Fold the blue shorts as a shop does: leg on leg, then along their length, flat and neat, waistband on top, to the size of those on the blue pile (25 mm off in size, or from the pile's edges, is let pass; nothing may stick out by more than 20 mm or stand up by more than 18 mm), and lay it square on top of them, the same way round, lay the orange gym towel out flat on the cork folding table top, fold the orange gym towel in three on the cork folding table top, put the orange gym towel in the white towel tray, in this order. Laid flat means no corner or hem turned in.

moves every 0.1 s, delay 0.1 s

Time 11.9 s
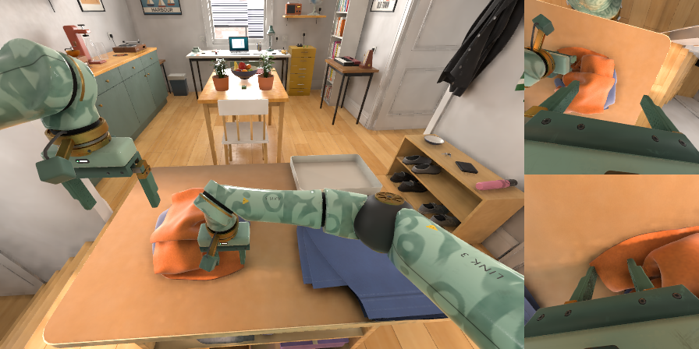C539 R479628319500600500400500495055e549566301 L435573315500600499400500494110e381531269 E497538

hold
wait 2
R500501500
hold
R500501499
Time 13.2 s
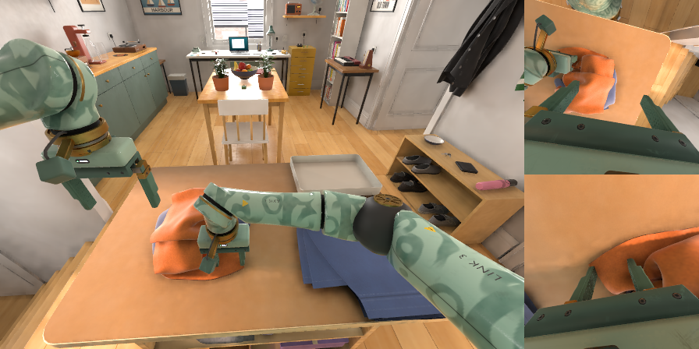C539 R479629318500600500400500495055e549566301 L435573315500600499400500494110e381531269 E497538

R500503499
hold
hold
R500503499500499500492
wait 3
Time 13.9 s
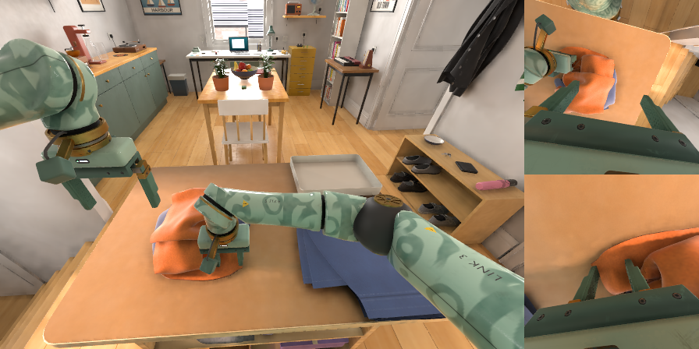C539 R478629318499600501400499494047e549567301 L435573315500600499400500494110e381531270 E497538

R501503500500500499492
hold
R501502500500500500492
hold
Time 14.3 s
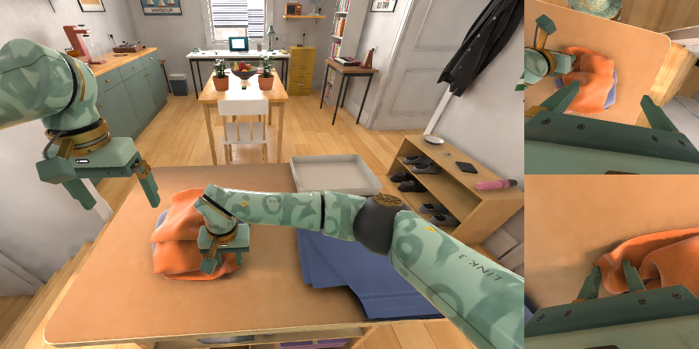C539 R479629319500600501400500494032e549566301 L435573315500600499400500494110e381531270 E497538

hold
R501502499499500499492
hold
hold
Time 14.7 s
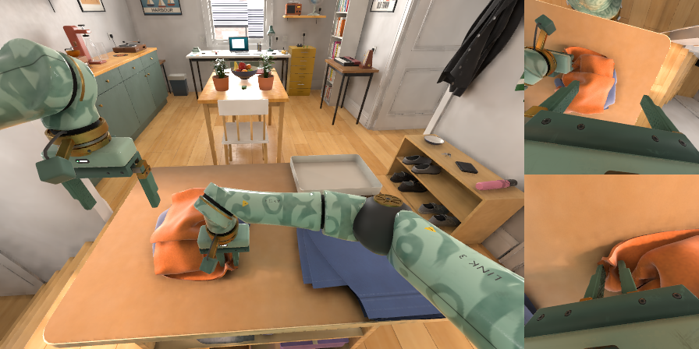C539 R479629318500600500400500494024e549566301 L435573315500600499400500494110e381531270 E497538

hold
R501502500500500500492
hold
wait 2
R501502500500500500492
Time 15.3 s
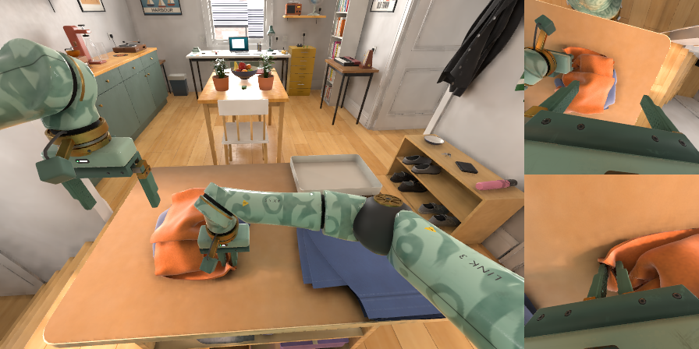C539 R479629318500600500400500494017e549566301 L435573315500600499400500494110e381531270 E497538

hold
hold
hold
R501502500500500499495
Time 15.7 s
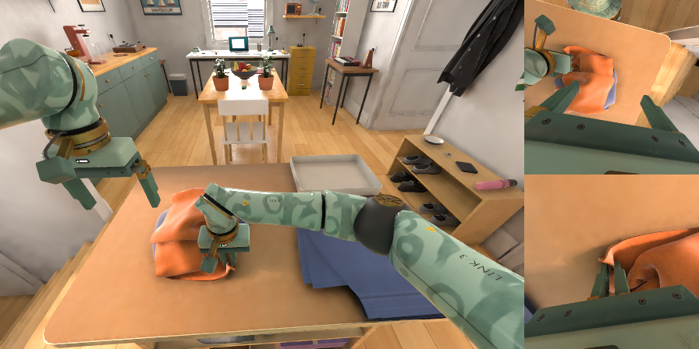C539 R479629318499600500400499494010e549566301 L435573315500600499400500494110e381531270 E497538

R501501500500500499495
hold
hold
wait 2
R500495501501500500500
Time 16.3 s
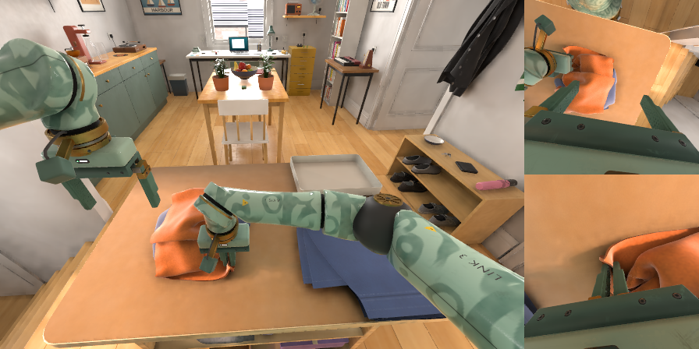C539 R479629318500600500400500494007e549566301 L435573315500600499400500494110e381531270 E497538

R499485502502500500500
R498473505504500500500
R497464506505500500500
R496459507505500500500e498476505
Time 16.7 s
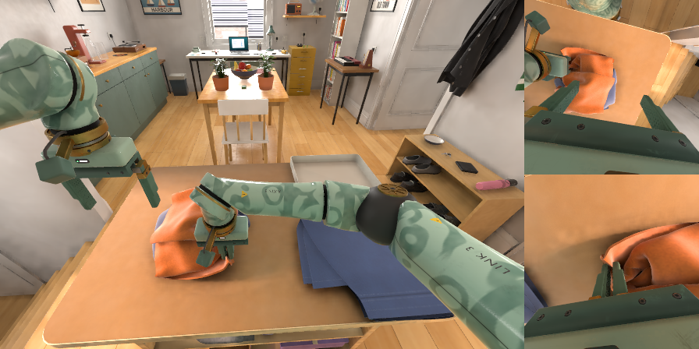C539 R478620320499600504400500494006e549562302 L435573315500600499400500494110e381531269 E497538

R497457508505500500500e498475504
R498456508505500500500e499473504
R499456508505500500500e499471503
R499456508505500500500e498471502
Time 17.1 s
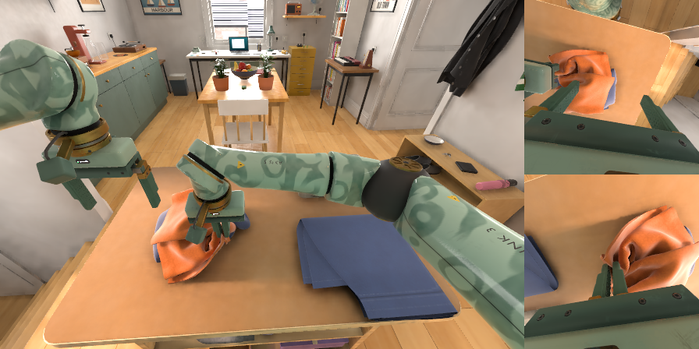C539 R477602323499599512400500494006e549551305 L435573315500600499400500494110e381531269 E497539

R499456508506500500500e498471501
R500456509507500500500e499471500
R500456510509500500500
R501456510510500500500
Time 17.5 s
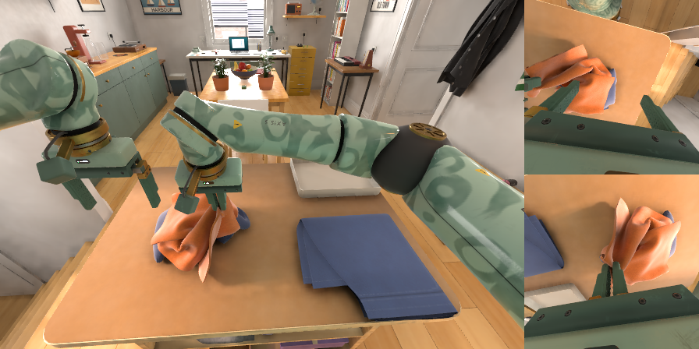C539 R476582327499598522400500494006e549538305 L435573315500600499400500494110e381531269 E497539

R503456510510500500500
R504456510510500501500
R504457511510500501500e504475495
R505456511510500500500e503476494
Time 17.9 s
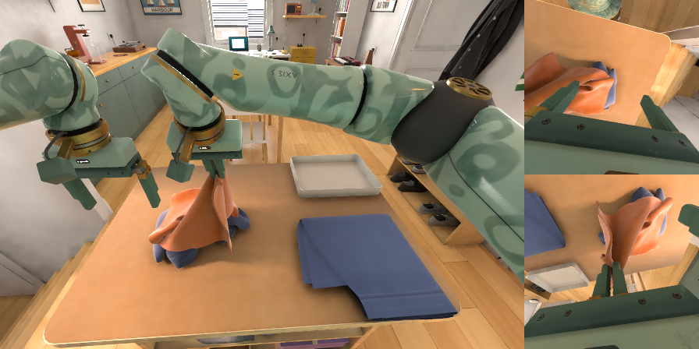C539 R477563332497593536400500494006e550525304 L435573315500600499400500494110e381531269 E497539

R506456511510500500500
R507456511511500500500
R508455511511500500500e506468488
R509455511510500501500
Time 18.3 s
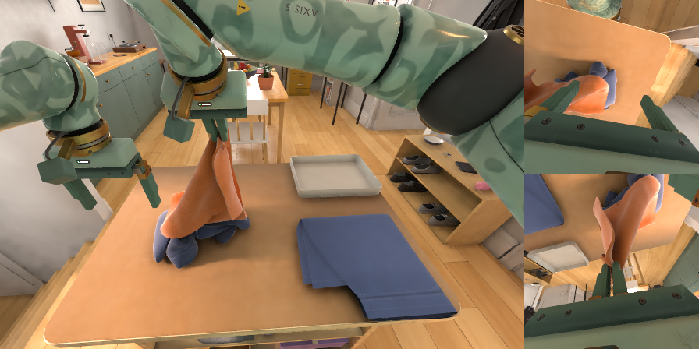C539 R480544337497586550400500494006e552514301 L435573315500600499400500494110e381532269 E497538

R510456511510500501500
R510456511510500500500
R511455511510500500500
R512455511511500500500
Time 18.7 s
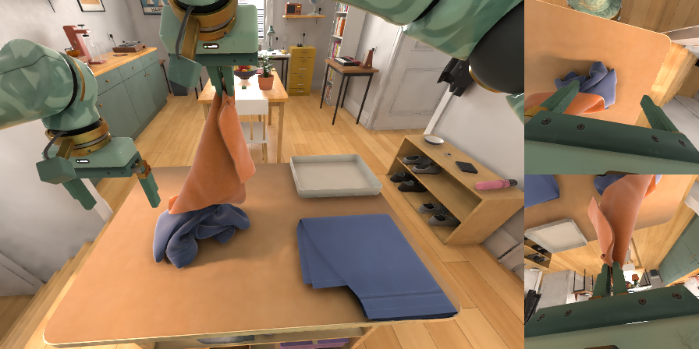C539 R484525342496578562400500494006e555502295 L435573315500600499400500494110e381531269 E497538

R512456512511500501500
R512460511510500501500
R511464509508500500500
R508473506506500500500
